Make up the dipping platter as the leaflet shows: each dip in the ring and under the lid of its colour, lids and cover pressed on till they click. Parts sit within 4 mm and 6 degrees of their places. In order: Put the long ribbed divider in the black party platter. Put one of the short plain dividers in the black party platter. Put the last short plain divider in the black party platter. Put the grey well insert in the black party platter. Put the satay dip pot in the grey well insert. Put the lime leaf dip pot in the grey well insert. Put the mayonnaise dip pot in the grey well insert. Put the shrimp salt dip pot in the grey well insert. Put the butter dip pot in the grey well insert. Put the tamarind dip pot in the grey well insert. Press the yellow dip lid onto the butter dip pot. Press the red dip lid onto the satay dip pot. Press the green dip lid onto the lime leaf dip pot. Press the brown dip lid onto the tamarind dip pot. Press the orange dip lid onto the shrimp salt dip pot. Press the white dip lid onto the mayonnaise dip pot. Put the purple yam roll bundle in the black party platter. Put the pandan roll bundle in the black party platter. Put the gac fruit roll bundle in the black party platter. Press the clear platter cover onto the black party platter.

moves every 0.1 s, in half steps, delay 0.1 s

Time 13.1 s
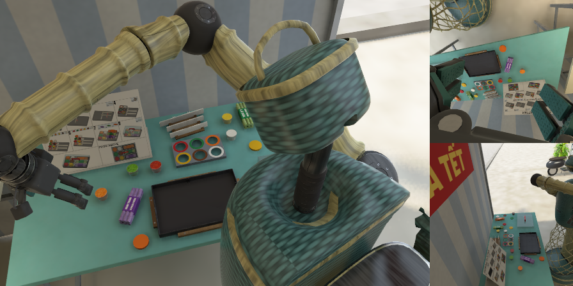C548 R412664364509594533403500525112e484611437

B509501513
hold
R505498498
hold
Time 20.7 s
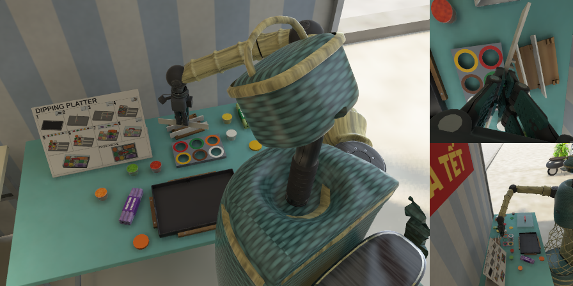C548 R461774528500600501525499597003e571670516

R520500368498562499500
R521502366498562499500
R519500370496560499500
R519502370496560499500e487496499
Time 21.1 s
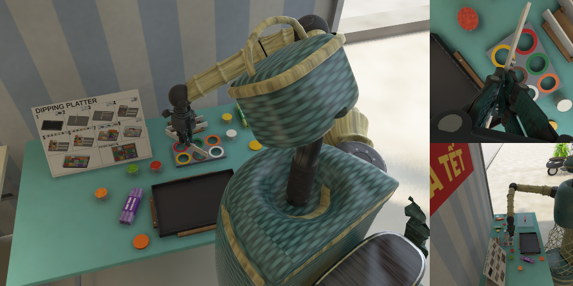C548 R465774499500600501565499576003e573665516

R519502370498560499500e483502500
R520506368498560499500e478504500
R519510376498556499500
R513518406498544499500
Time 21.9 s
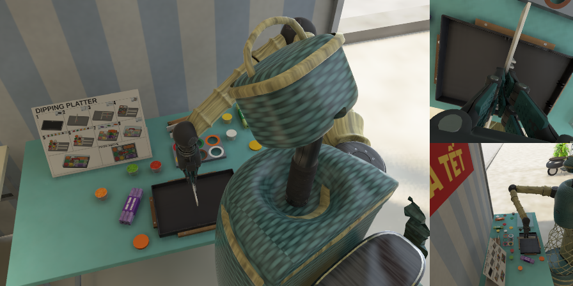C548 R472779460501600500597499523003e564667515

hold
R499520487502500501500
R500540472504500501500
R499550465506500502500
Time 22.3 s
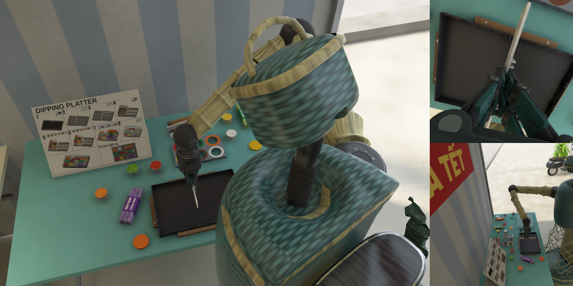C548 R472782459500600501597499523003e563668515

R499552465506500502500
R500544472e473536498
R501534481502498501500
R501526492
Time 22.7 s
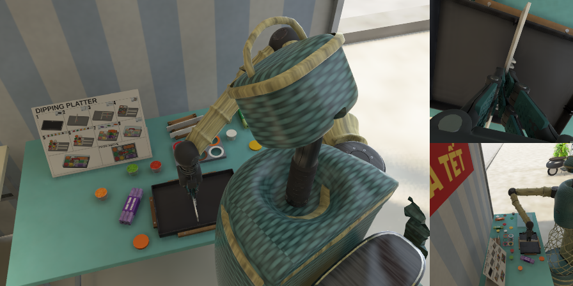C548 R472793452499600504597500523003e554676515

R501522498500500500500
R500512496
R500506494
R501508496498500499500
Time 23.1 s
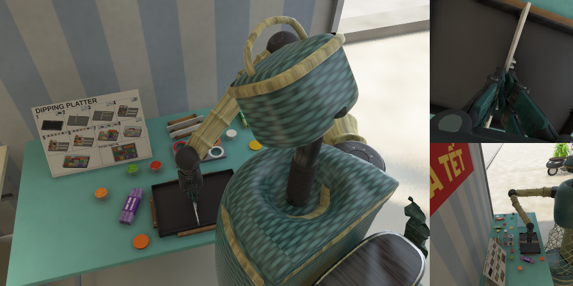C548 R472796451499600504597500523003e553678514

R500512500494500498500
R499516502
R499518502496500500500
R500518500
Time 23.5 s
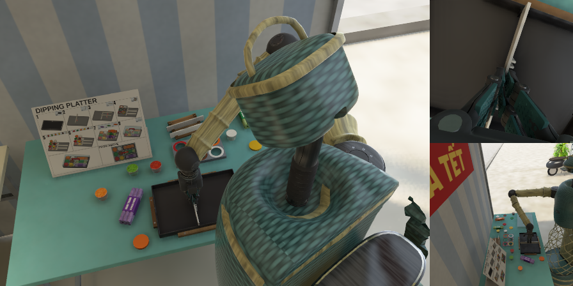C548 R472799451500600501597500523003e553681514

R499516502
R499510502
hold
hold
R500504500500500500514
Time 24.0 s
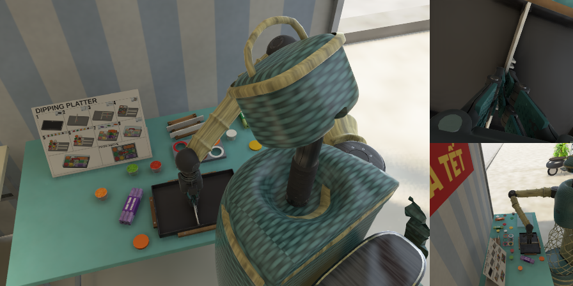C548 R472801451500600500597500523003e553682514

hold
hold
hold
R501482498
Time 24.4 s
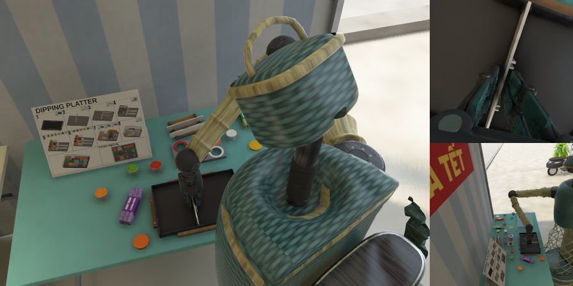C548 R472802452500600500597500523020e553682514

R501452498
R498426516500492500528
R493408545501476498500e536436501
R487416577501460498500e547440501
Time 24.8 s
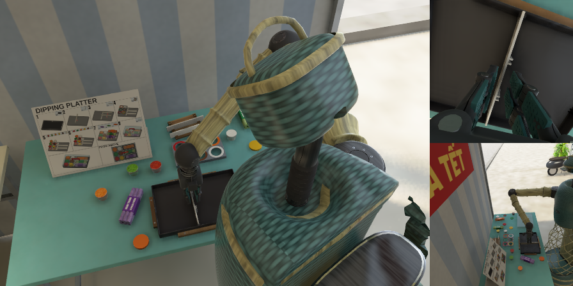C548 R471790454500600501596500528043e558672515

R485444602500446500500e549452502
R483468618500436500500e540468501
R482488622500434500500e536488501
R482498622500434500500e523504501
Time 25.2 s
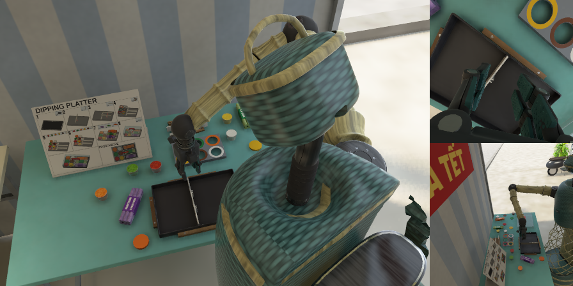C548 R468779477500600500576500565048e568665515

R481498624500434500500e521502502
R481498624502432501500e508504501
R481500624502432501500e506514502
R480500626502432501500e499516502
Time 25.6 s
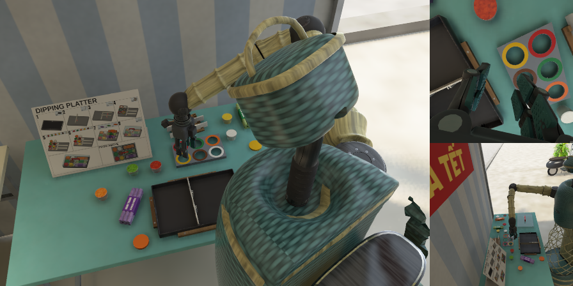C548 R465779500500600499541501591048e570666516

R481502628502430501500e493520502
R481504628502430501500e487524501
R481510624504434501500e476530501
R482518605504442501500e474534500
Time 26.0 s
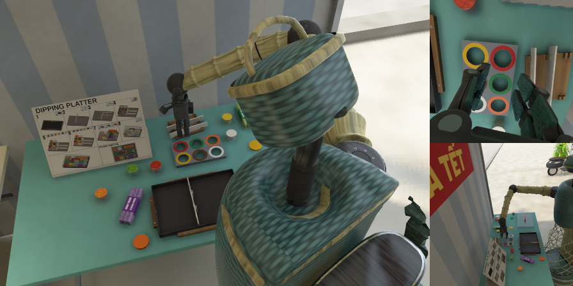C548 R460780532500600498484502599048e568672516

R488532568503460499500
R493534534503480499500
R496518509
R498502499
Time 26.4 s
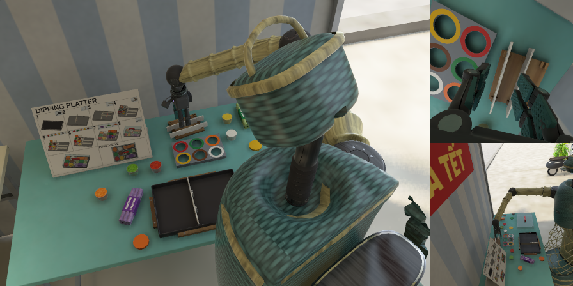C548 R458786545501600499460501592048e563678516

hold
hold
hold
hold
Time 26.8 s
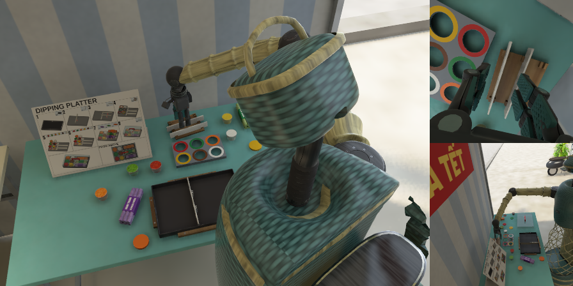C548 R458786545501600500460501592048e563678516

R499500497
hold
hold
hold
R496528499499500502482
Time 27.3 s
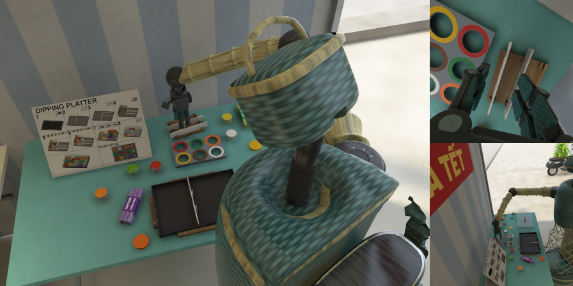C548 R458786545501600500460500592048e563678516

R493556497
R495566496
R496556499502500501500
R499534497
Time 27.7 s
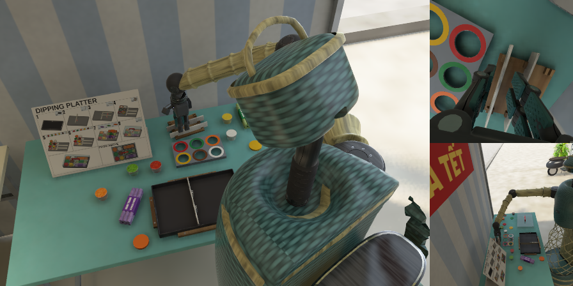C548 R457795545500600499460501592030e561683516

R500512500502500501470
R500502500
hold
hold
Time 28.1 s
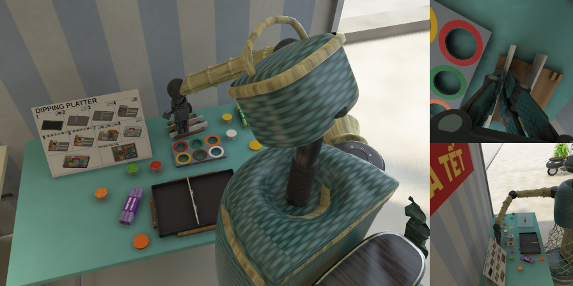C548 R457800544500600500460500592003e559686515

R501494498
R501466498
R502432494
R509406471500502500500
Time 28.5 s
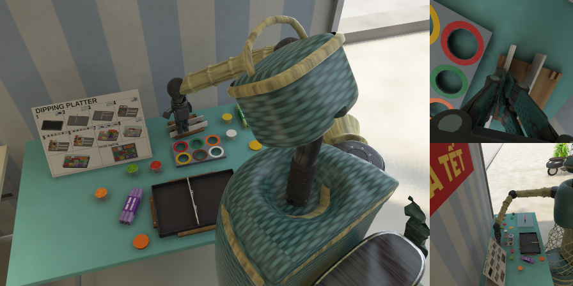C548 R457795544500600500460499592003e562681516

R520400443
R530424413499506497500
R539454386498508499500e554462500
R541480374498508499500e548476499
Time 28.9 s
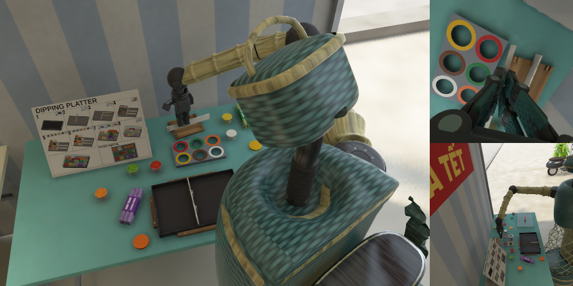C548 R462777530499600501463499593003e573669516

R545490371496508499500e539480498
R543498371496508499500e529486498
R543502369498508499500e522490498
R543504371499508497500e515494500
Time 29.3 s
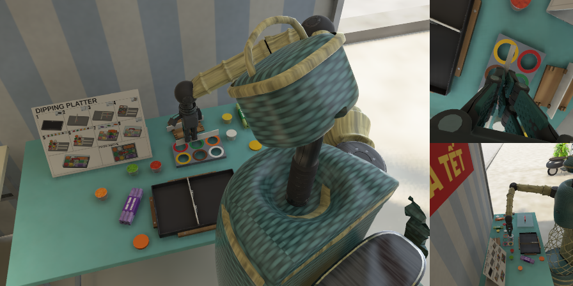C548 R470776506499600501468499595003e579666516

R543506371498508499500
R542518372498508499500
R540530383498508499500
R528544414498506499500e483532504
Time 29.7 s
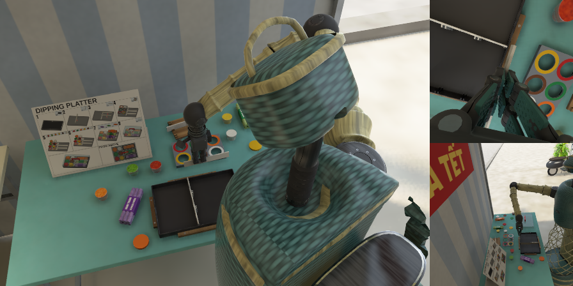C548 R481778475500600501475499597003e579666516

R514550454498504499500
R507536481
hold
hold
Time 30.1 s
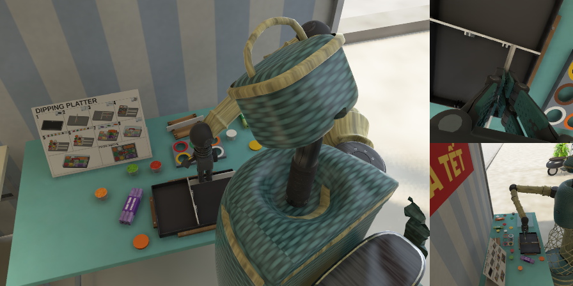C548 R484787466500600500477499597003e577671516

hold
R501514496
R505526493
R506528490498500499500
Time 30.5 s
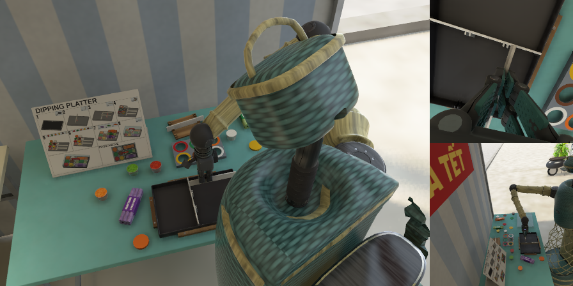C548 R484787465500600500477500597003e577672516

R506524491
R505524493
R501520498
R498512499
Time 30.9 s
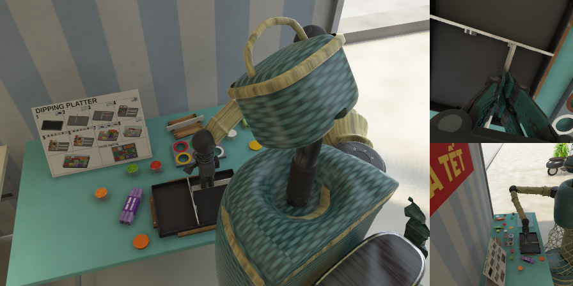C548 R486794464500600500477500597003e575676516

R494506498
R496510499
R498516499
R501520498
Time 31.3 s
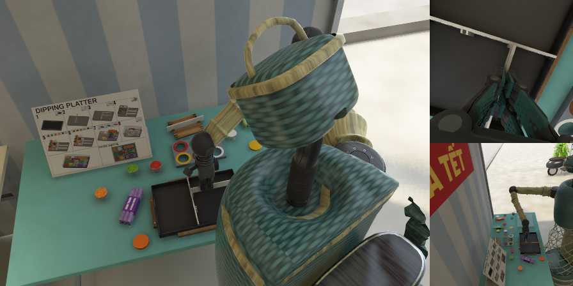C548 R485796464500600500477500597003e573677517

R501520498
R500520500
R500518500
R500510500
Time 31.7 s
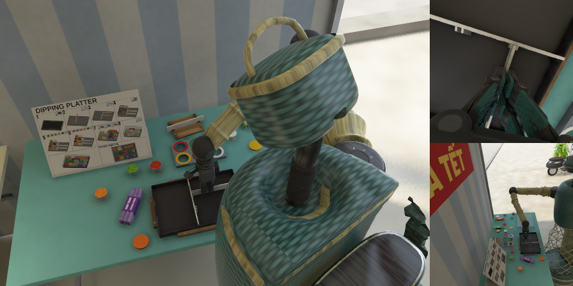C548 R485800464500600500477500597003e573679517

hold
hold
R500506500500500500514
hold
hold
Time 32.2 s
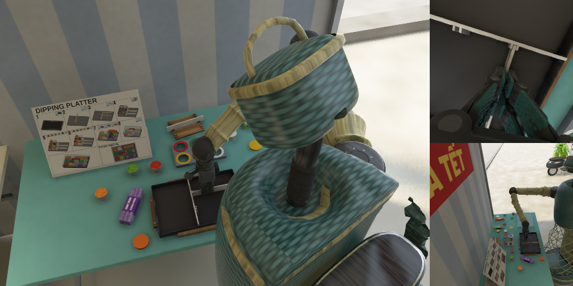C548 R485801464500600500477500597009e572680517

hold
R501480498e506494502
R500450500e515472500
R493424517500498500528e522454498
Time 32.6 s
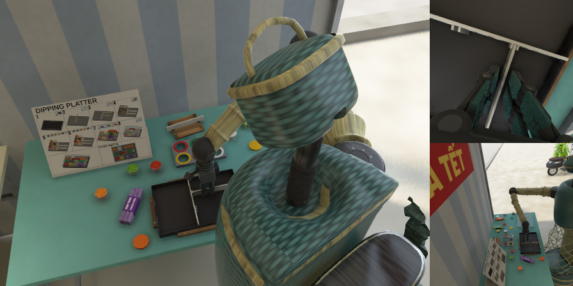C548 R485801464500600500477500597020e573680517

R483410543e529444497
R475418574501496498500e527446496
R464442602501494498500e519462497
R458470617500494500500e505482498
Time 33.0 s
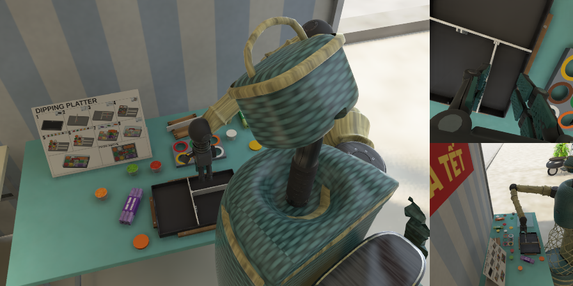C548 R481782475500600500475500597048e579667516

R456486622500494500500e498496499
R458494623500494500500e491506501
R458500621500492500500
R458500623502492501500
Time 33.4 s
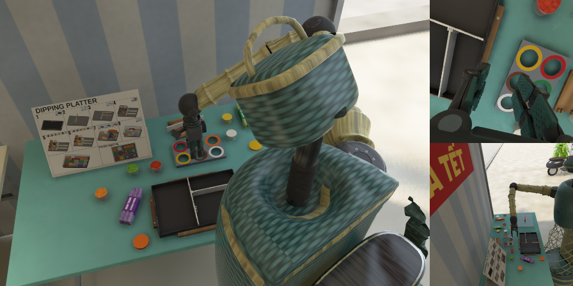C548 R472779502501600499470501595048e578668516

R455502624504494501500
R456500622502494501500
R456502622503492499500
R457506620504492500500e449532499
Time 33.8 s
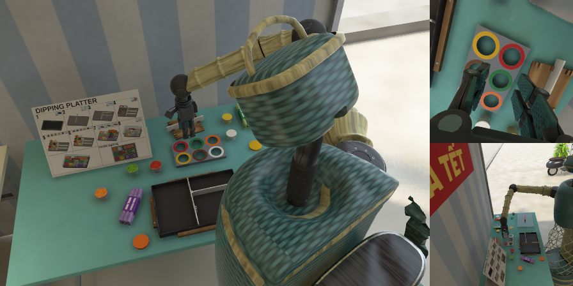C548 R464779526501600498466502594048e572670516

R457510620504494501500
R467522599502496501500
R476534566502496501500
R487534532
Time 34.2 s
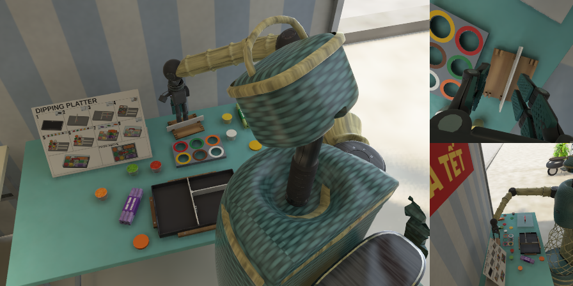C548 R455782552501600498461502592048e558679515

R496518511
hold
hold
hold
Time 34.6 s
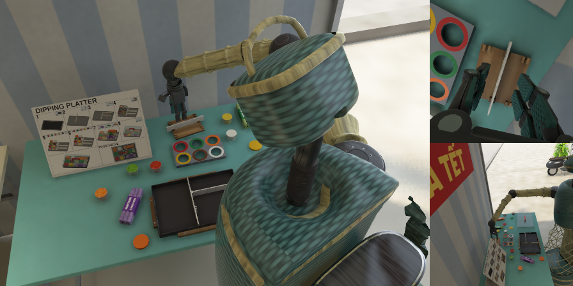C548 R454786555501600499460501592048e556681515

R499500497
R497516497502500501482
R494544498
R494564498
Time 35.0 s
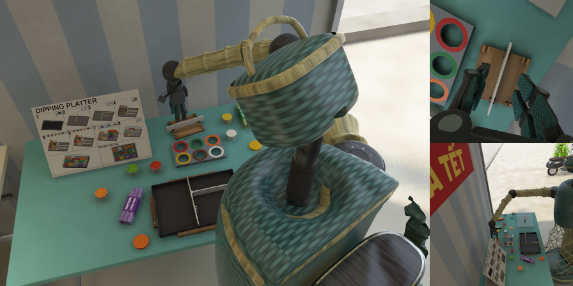C548 R453788555500600500460500592042e555683515

R494562498
R498544499
R499522497502500501500
R500506500502500501470
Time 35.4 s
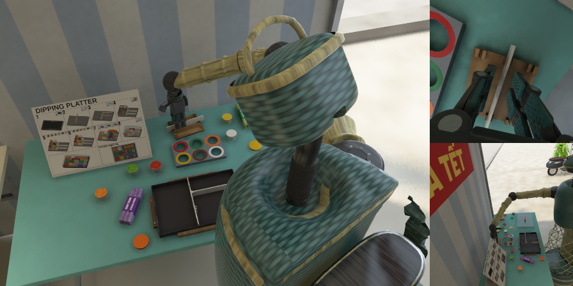C548 R452800555501600500460500592030e552689514

hold
R500500500
hold
hold
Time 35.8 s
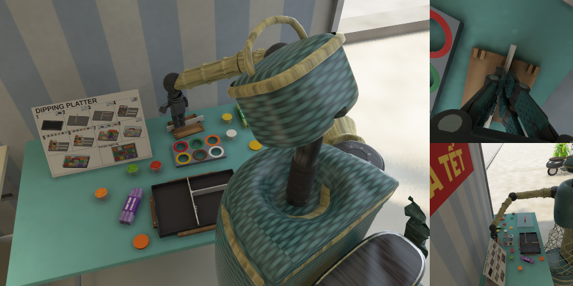C548 R452800555500600501460500592003e552689514

hold
R499484497
R499456497
R504424491
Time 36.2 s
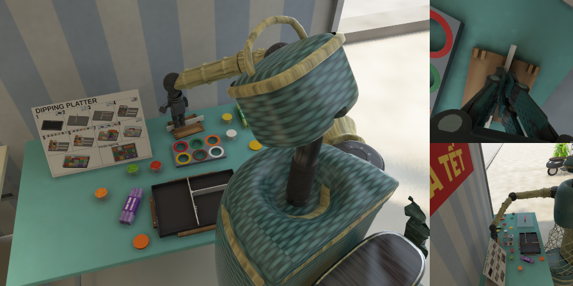C548 R452799555500600501460500592003e553688514

R508400473
R517404446500502500500
R528426414498504499500
R536456394498506499500
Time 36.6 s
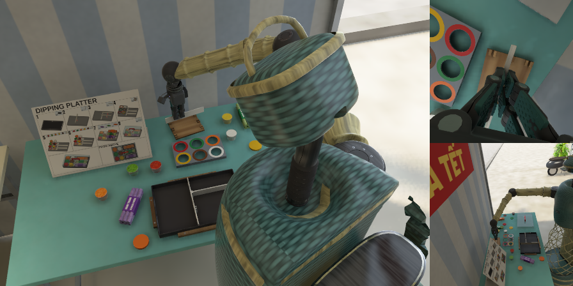C548 R455779546500600502461498592003e564673516

R539478384498506499500
R541492381497506497500
R540498378497506497500e539488500
R539500380498506499500e530488499
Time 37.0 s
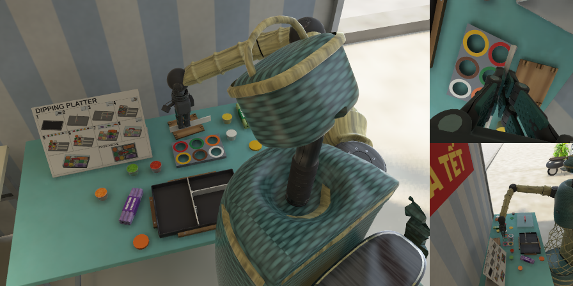C548 R463774522500600502465498594003e574666516

R539502380498506499500e524488499
R540502378498506499500
R540502378496506499500
R540500378496504499500
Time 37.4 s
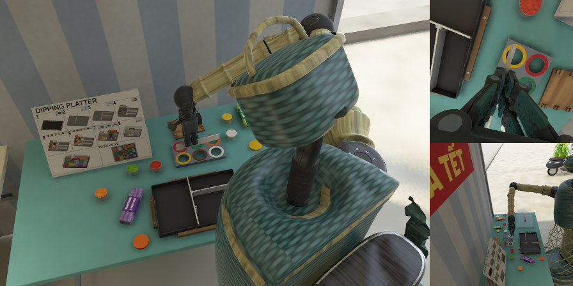C548 R471775499500600502469498595003e578664515

R540502378498504499500e498498499
R540504378498506499500e496506500
R540508378498506499500e485510500
R538518382498506499500e471514502
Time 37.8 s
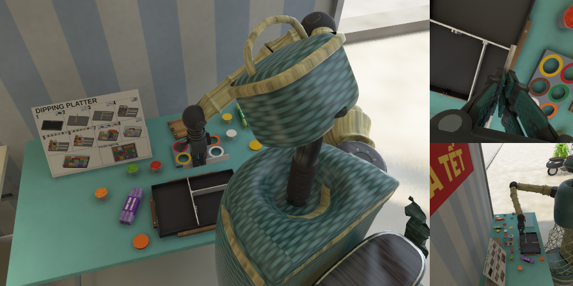C548 R481775470500600501474499596003e577664515

R535532389498506499500e461528502
R528546412
R515554450
R506542481
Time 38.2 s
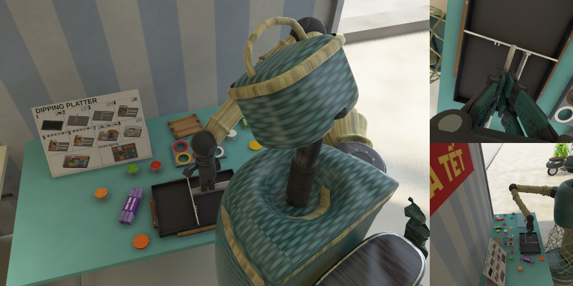C548 R487783449500600501477499597003e569670516

R503522493
hold
hold
hold
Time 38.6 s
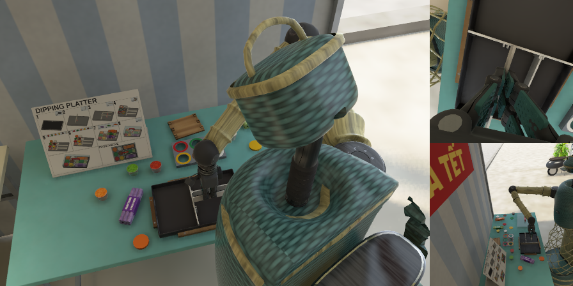C548 R488787447500600501477499597003e568672516

R503510499500502500500
R507520494
R507524492
R507524494
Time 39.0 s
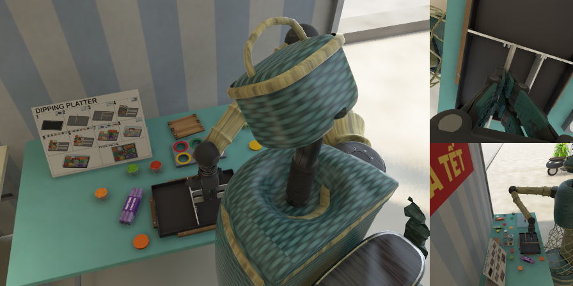C548 R489790447500600501477500597003e568675516

R504522495
R501518498
R498512499
R494506498
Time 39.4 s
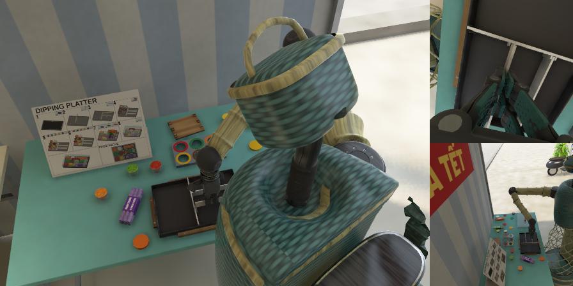C548 R490795446500600501477499597003e566677516

R496510499
R498516499e499516504
R501518498e500520500
R500520500
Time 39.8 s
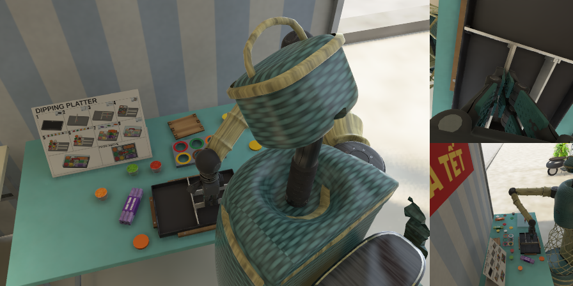C548 R489797446501600501477500597003e566680516

R500520500
R500518500
hold
hold
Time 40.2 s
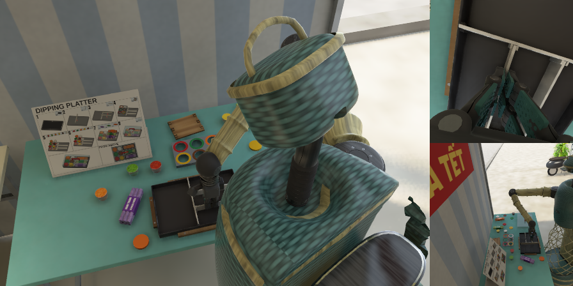C548 R489801446500600501477499597003e565682516

R501502498
hold
R500502500498500499514
hold
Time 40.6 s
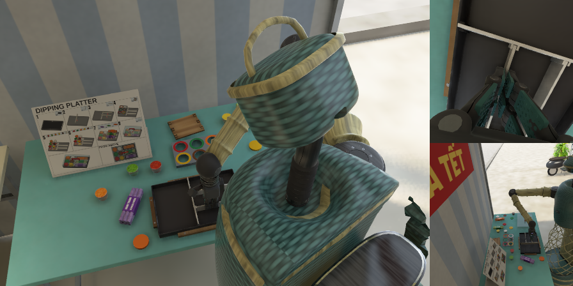C548 R489802446500600501477499597003e565682516

hold
hold
R499494497
R499468497
